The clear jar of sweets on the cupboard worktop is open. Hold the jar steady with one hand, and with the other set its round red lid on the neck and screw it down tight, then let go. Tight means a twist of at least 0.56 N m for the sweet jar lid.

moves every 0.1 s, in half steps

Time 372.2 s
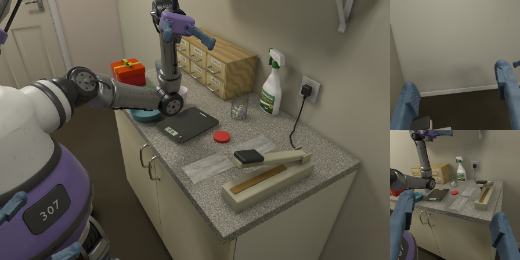C536 R446593319550507587578539452100e370652259 L497560421535507407411472464100e474635482

hold
L508504509501496501500
L520510519503488506500
L531516528504482507500
L537520534505478509500
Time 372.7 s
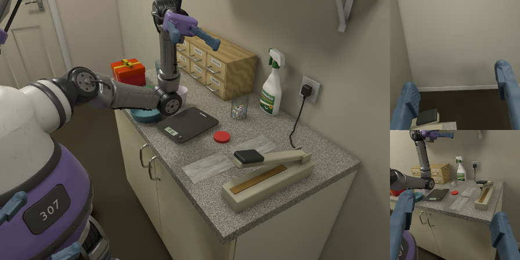C536 R446593319550507587578539452100e370652259 L503562426544511411416469455100e472636484

L542524543505474512500
L548528549505470512500
L550530551507466513500
L548534551508466514500
L545534551508466514500
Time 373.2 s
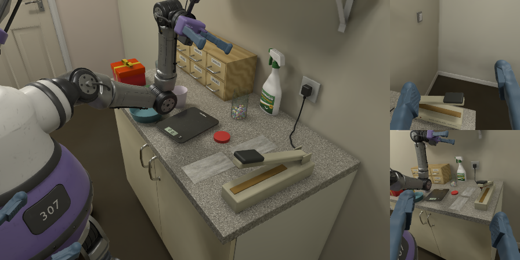C536 R446593319550507587578539452100e370652259 L515570440566522428437463431100e468637488

L545536551507466513500
L542538551508466512500
L540538552508466514500
L536538551508466514500
L533540551507466513500
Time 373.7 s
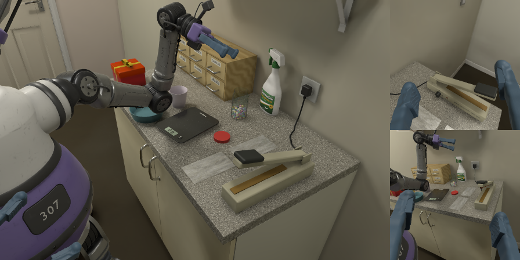C536 R446593319550507587578539452100e370652259 L527581454581536454467463413100e463638492

L532542552508466512500
L531544551508466514500
L526546549508466514500
L524546549507466513500
L521548549507466513500
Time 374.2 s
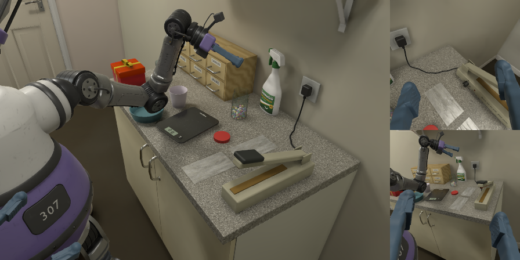C536 R446593319550507587578539452100e370652259 L534592466586547480497466406100e459639494

L518548549508466514500
L517550547508466514500
L514550547507466513500
L509552548507466513500e477494519
L508554547508466514500e472482529
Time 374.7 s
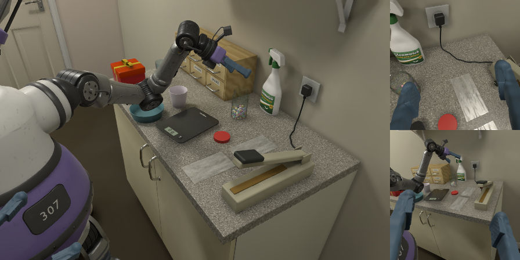C536 R446593319550507587578539452100e370652259 L538607481579560514535475410100e454639497

L505556547508466514500e470474533
L501556545508466514500e472466534
L500558544507466513500e475462534
L497560544507466513500e482462528
L493560542508468514500e486466521
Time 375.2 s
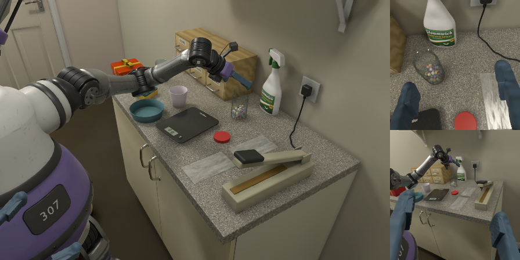C536 R446593319550507587578539452100e370652259 L538624493562567542565488425100e447630506

L490560542508468514500e491460519
L490556536505470512500e495458518
L489548529505474509500e500468511
L489540524505480509500
L491534519504484507500
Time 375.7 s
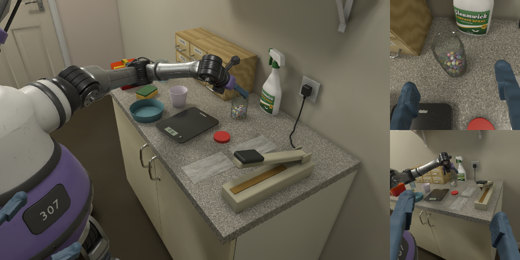C536 R446593319550507587578539452100e370652259 L535637502543569558582499442100e446621510

L494522514501488504500e503488503
Le501486504
hold
L499500499
hold
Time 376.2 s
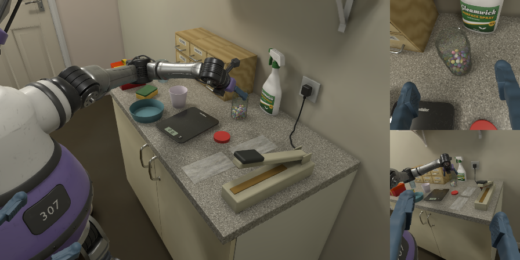C536 R446593319550507587578539452100e370652259 L535639503540569560584500445100e446620510

L505508506
L511516515
L519528526
L527542538
L532550547
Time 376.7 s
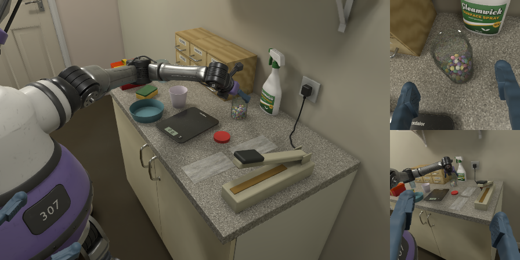C536 R446593319550507587578539452100e370652259 L539645509539570560584500445100e446620510

L533556551501502501500
L531554548
L527546541
L522534529
L515524519499500499500
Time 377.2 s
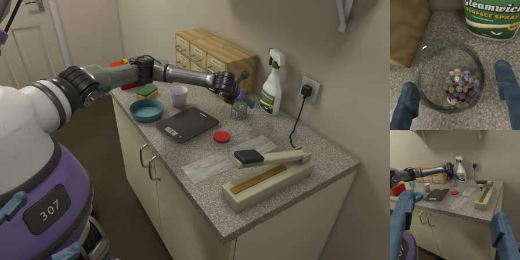C536 R446593319550507587578539452100e370652259 L547659521539570560584501445100e448618510

L508514512
hold
hold
L500500500500500500460
L500500500500500500460
L500500500500500500460
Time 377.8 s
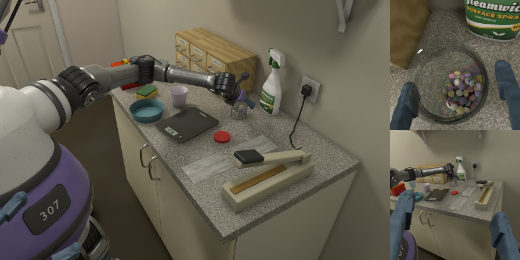C536 R446593319550507587578539452100e370652259 L548660522539570560584500445100e449618509

L500500500500500500460
L500500500500500500460
L500500500500500500490
L500500500500500500490
L500500500500500500490
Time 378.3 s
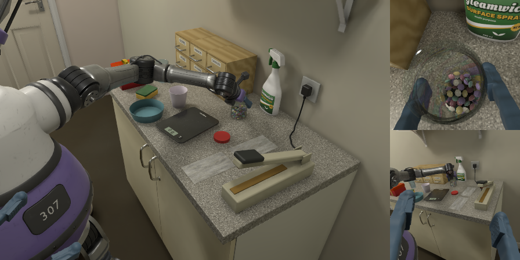C536 R446593319550507587578539452100e370652259 L548660522539570560584500445068e449618509

hold
hold
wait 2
L501488499500506500500
L502472496500514500500
L499458490500524500500
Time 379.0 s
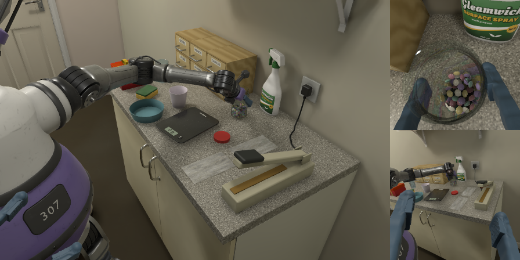C536 R446593319550507587578539452100e370652259 L548658522542570558581500441068e447620510

L495452483500530500500
L490458471500534500500
L483468458500538500500
L475482444501538499500e456526503
L470494432501538499500
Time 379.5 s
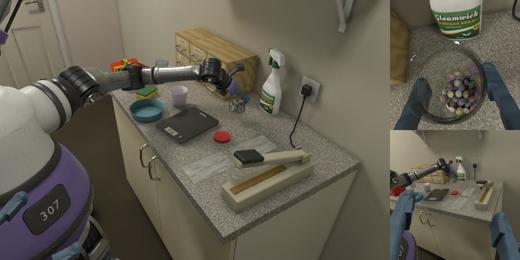C536 R446593319549507587578539452100e370652259 L544648512559570541557500418068e436628511

L470500427500538500500
L469502425499538501500
L469502425499538501500
L469502425500538500500
L469502425500538500500e467508500
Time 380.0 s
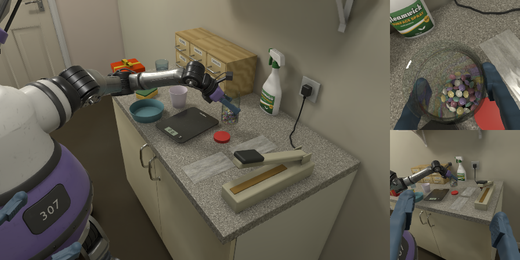C536 R446593319549507587578539452100e370652259 L535648492570569518524501403068e426634510

L467502427499538501500e469506502
L466502425499538501500e473504500
L466502425500538500500e476502500
L468502424500538500500
L466502425500538500500
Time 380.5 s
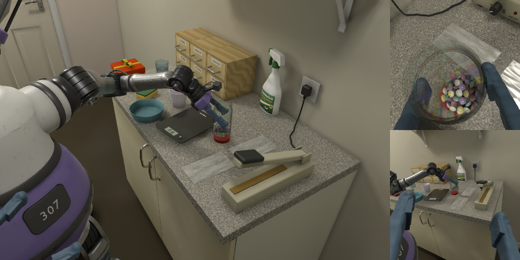C536 R446593319549507587578539452100e370652259 L526649471571570492488501401068e419635510

L467500427499538501500
L466500428499538501500
L465502426500538500500e496490504
L466502425500538500500e503488506
L466500425500538500500e505492506
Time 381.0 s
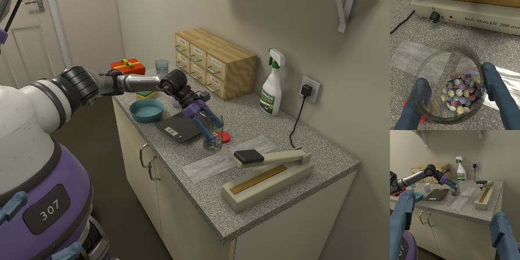C536 R446593319550507587578539452100e370652259 L517650451564570467454501411068e417634511

L465500426499538501500e511490506
L465502426499540501500e517486506
L465502426500538500500e522484507
L464506429500536500500
L467518435500534500500
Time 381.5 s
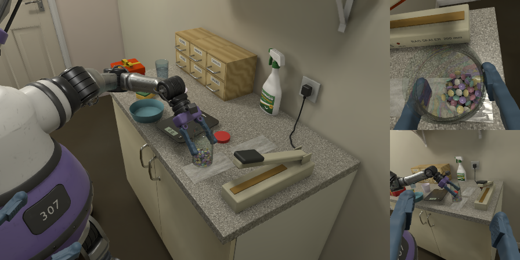C536 R446593319550507587578539452100e370652259 L507651431548570447425500433068e422630512

L478532455500524500500
L487544477500514500500
L495538491
L499524499
L500510500
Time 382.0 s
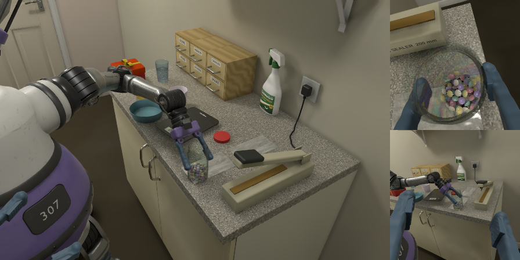C536 R446593319550507587578539452100e370652259 L503660424541570441418501443068e424630512

hold
L500500503
hold
hold
hold
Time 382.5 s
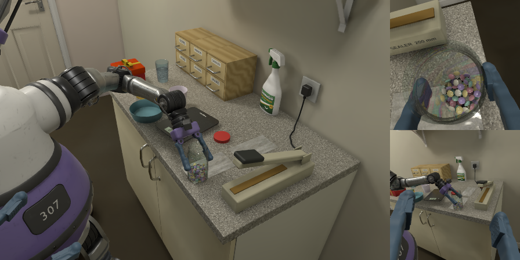C536 R446593319550507587578539452100e370652259 L503660424541570441418500443068e424630512

hold
hold
R508510517496502501500 L500500500500500500532
R517522533489504502500 L499498501
R525530550483506502500 L491494514
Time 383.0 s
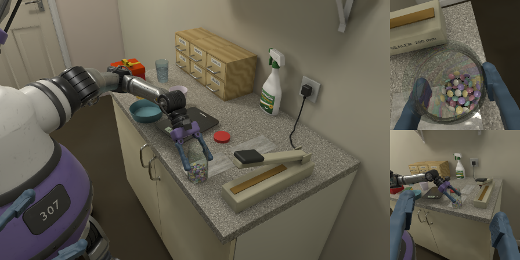C536 R447595322550510586578539450100e372651258 L503660424541570441418501443068e424630512

R532538561480508502500 L479486530497500500500e447524492
R536544571479508503500 L463478551496500498500e412546478
R539550578477510502500 L455474569496500498500e397558465
R539554581477510502500 L466480586496500498500e409548461
R539554581479508501500 L485486596e441544462
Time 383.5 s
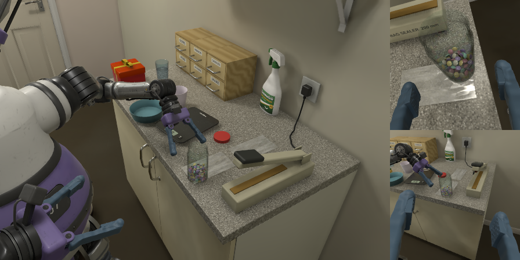C536 R458608342557528577572528437100e385648261 L495654440542567439418500443100e402641506

R542554581480506499500 L516500597e485528478
R542554581483506499500 L545512595
R542556581485504498500 L557518594500500500500
R539558581487502495500 L557518594
R538558579489500494500 L556518593
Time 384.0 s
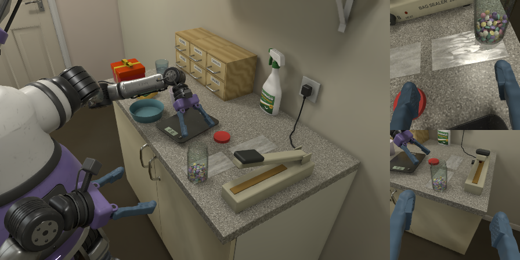C536 R468621362560538570570518431100e400652275 L504657464542567438418499443100e405644504

R541558579493500493500 L556518590
R541560579495498491500 L553516584
R538560579498494489488 L545514575
R537560578503492486500 L535510555
R535564576508490485500 L523506536
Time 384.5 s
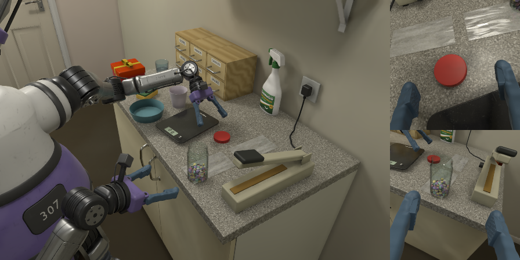C536 R480639386561535571574507433088e405659291 L518661487542566438418499443100e417640507

R534564575511486482500 L511504517
R534562572514482479500
R529556561515484481500
R522544548515486484500
R514532533513488488500
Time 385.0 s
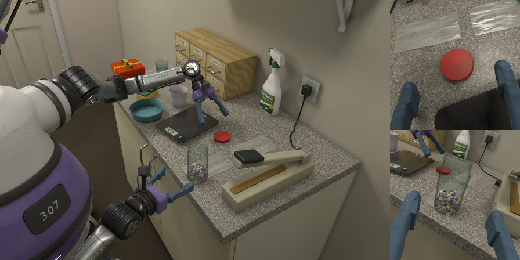C536 R488654404554516583584501445088e408659297 L519661489542567439418500443100e419640508

R512522519509492492500
R507512507504496496500
R504504502
hold
hold
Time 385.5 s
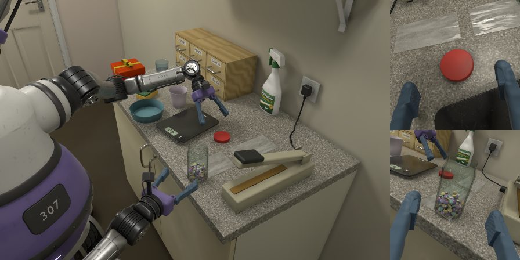C536 R490657407551510585586500448088e414653295 L519661489542567439418500443100e419640508

R509504516 L507508490500500500480
R520508533 L514518479
R533514556 L519530471
R543516572 L523536465
R544514574 L520534468
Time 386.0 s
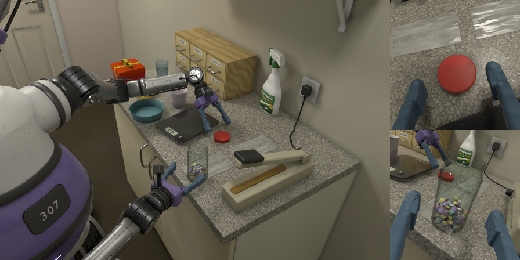C536 R496660418551510585586500448088e423646305 L523667483542567439418500443080e421641507

R540510564e560422570 L517528474
R532506547e536444562 L512520481
R523504533 L510514485
R512502516 L506508492
hold
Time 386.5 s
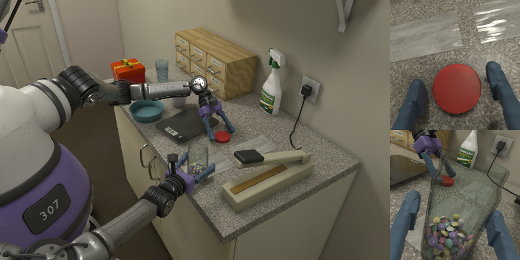C536 R504661430551510585586500448088e432631320 L527673478542567439418500443080e423642506

hold
R500500500500500500460 L500498500500500500460
R500500500500500500460 L500500500500500500460
R500500500500500500460 L500500500500500500460
R500500500500500500460
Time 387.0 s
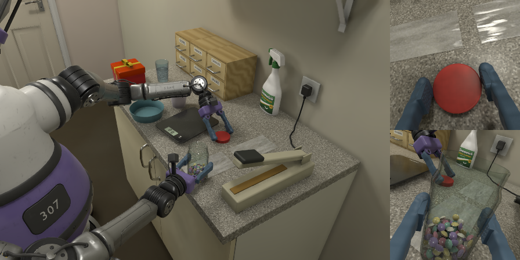C536 R504661430551510585586500448066e432631320 L527673478542567439418500443061e424642506

R500500500500500500460 L500500500500500500460
R500500500500500500490 L500500500500500500490
R500500500500500500490 L500500500500500500490
R500500500500500500490 L500500500500500500490
hold
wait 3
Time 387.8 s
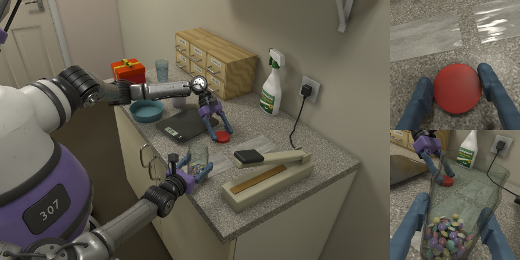C536 R504661430551510585586500448066e432631320 L527673478542567439418500443060e424642506

L500484500
L499464499
L496442493
L493426487
L492414480
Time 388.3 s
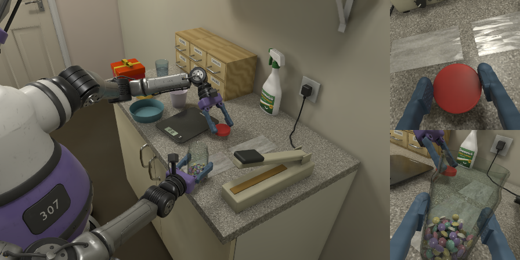C536 R504661430551510585586500448066e432631320 L526661477543567439418500443060e424639508

L491406476
L487404471
L484410465
L478422450
L471438434
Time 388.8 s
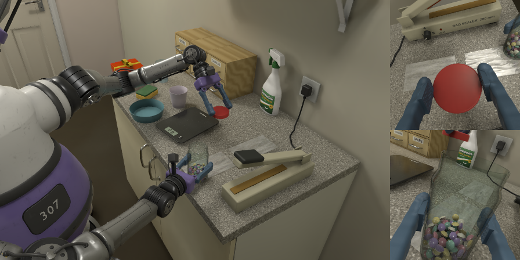C536 R504661430551510585586500448066e432631320 L522636468542567439418500443060e426634510

L466462419
L462482412
L461494411e494496503
L460498409500502500500
L458500408
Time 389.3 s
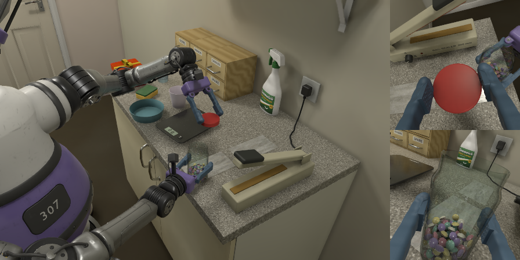C536 R504661430551510585586500448066e432631320 L512631446543567439418500443060e426633511

L461502411
L466510422
L473518438
L483524464
L493526487e489500502
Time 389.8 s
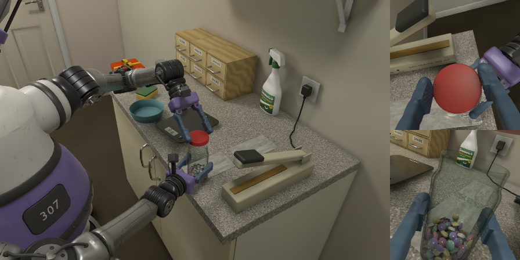C536 R504661430551510585586500448066e432631320 L503634426542567439418500443060e429631511

L499518499
hold
hold
hold
L501502501
L503504500
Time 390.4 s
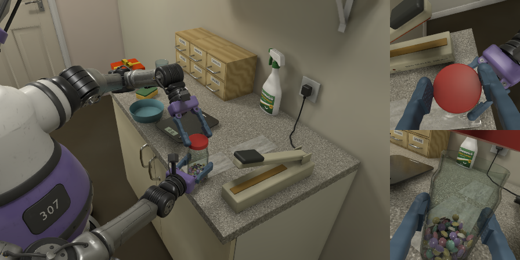C536 R504661430551510585586500448066e432631320 L503637425542567439418500443060e427631511

L503506500
L500508500
L500510500
L500510500
L500510500
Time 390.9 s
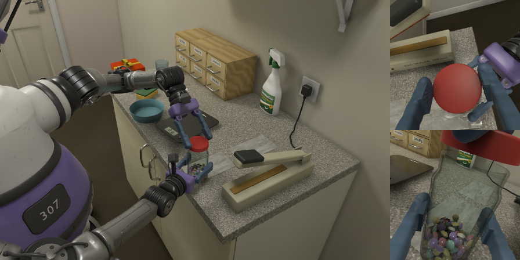C536 R504661430551510585586500448066e432631320 L503639425542567439418500443060e427631511

L500510500
L501508501
L500500500
hold
hold
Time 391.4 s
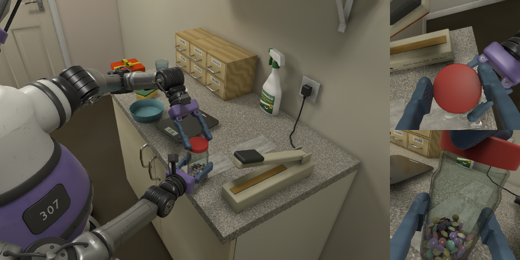C536 R504661430551510585586500448066e432631320 L503640425542567439418500443060e426632511

hold
hold
hold
L500500500500510500500
L500500500500520500500
L500500500501532499500
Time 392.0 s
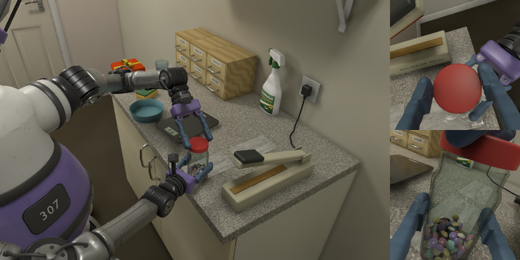C536 R504661430552511585586500448066e432631320 L503640425535567435412500452060e427631511

L497500500501542499500
L497500500501544499500
L497500500501544499500
L497500500501546499500
L497500500501546499500
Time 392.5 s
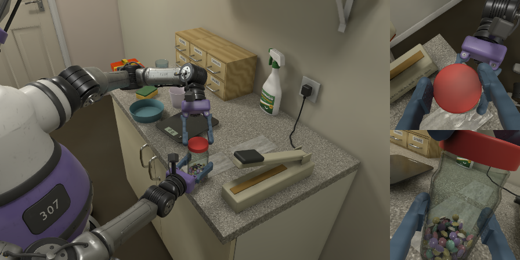C536 R504661430552511585586500448066e432632320 L502640425505567426400500493060e436627511

L497500500501544499500
L497500500501542499500
L497500500501536499500
L499500501500526500524
L499500501500514500500
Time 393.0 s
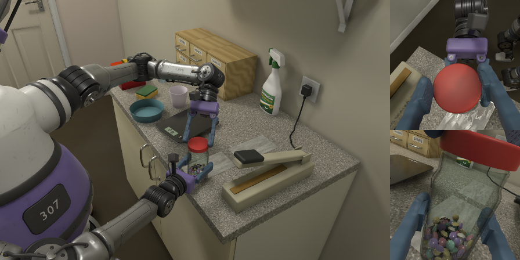C536 R504661430552511585586500448066e432632320 L501640425480567428403499526061e447617510

hold
hold
L501500499501500499500
L501500499510500496500
L501500501519500494500
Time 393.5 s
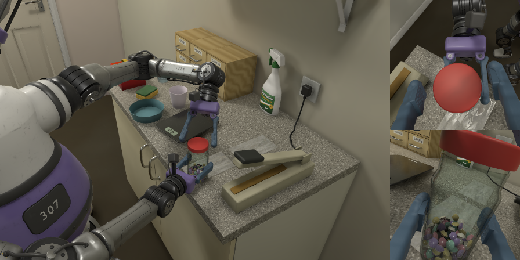C536 R504661430551510585586500448066e432631320 L502640425481570431404500527084e449615510

L500500503530498491500
L500502503539496492500
L500502503544486497500
L503502503547472503500
L503502503546454509500
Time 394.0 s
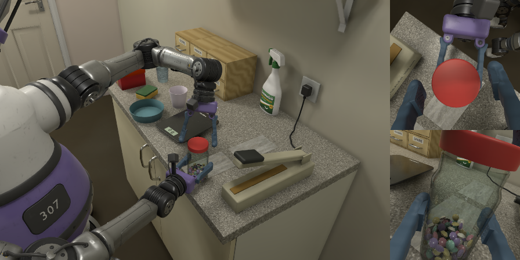C536 R504661430551510585586500448066e432631320 L502640426490592462401494510084e456602508

L500504503546438512500
L500506503546422509500
L501506504544412506500e538432465
L501504504534408501500
L500504503524406500500
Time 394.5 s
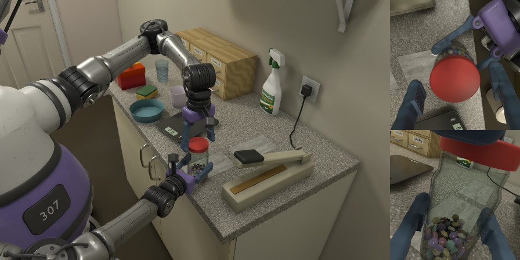C536 R504661430551510585586500448066e432632320 L502641426500600497424498436084e465584501

L500502503513406499500
L500500500504406502500e506492495
L500500500500406500500
L500502500500406500500
L500500500500408500500
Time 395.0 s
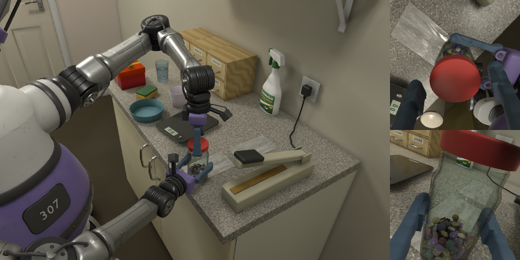C536 R504661430551510585586500448066e432631320 L502642427500600501502501400084e467579498

L500500500500408500500
L500500500499406499500e497502503
L500500500499408499500
L500500500500408500500
L500500500500406500500
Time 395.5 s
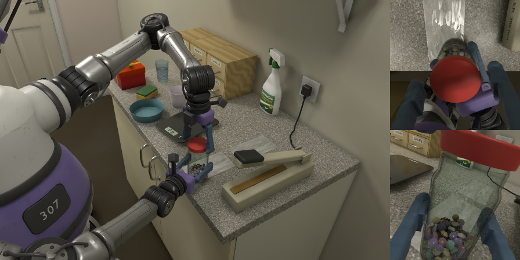C536 R504661430551510585586500448066e432631320 L502642427500600500578500438084e467578498

L500500500500406500500e500500500
L500500500500410500500
L500500500500424500500
L500500500500442500460
L500500500500466500460
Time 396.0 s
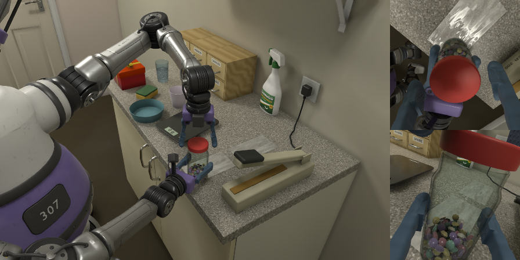C536 R504661430551510585586500448066e432631320 L502642427500600500600500503084e467577498

L500500500500488500460
L500500500500500500460
L500500500500502500460
L500500500500500500490
L500500500500500500490
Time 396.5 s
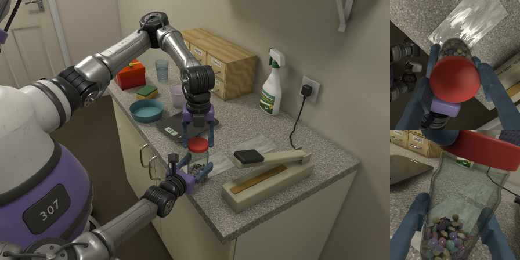C536 R504661430551510585586500448066e432631320 L502642427500600500600500505061e467577498

L500500500500500500490
hold
hold
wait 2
L500500500500528500500
L500500500500558500500
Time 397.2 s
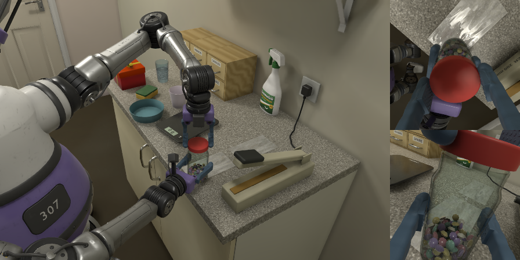C536 R504661430551510585586500448066e432631320 L502642427500600500600500496060e467577498

L500500500500582500500e500512506
L500500500500598500500
L500500500500606500500
L500500500500608500500
L500500500500608500500e501508501
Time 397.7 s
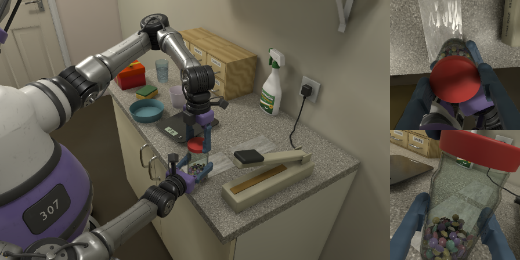C536 R504661430551510585586500448066e432631320 L502642427500600500567500426060e467579498

L500500500500608500500
L500500500500608500500
L500500500500608500500
L500500500500608500500e501504499
L500500500501608499500
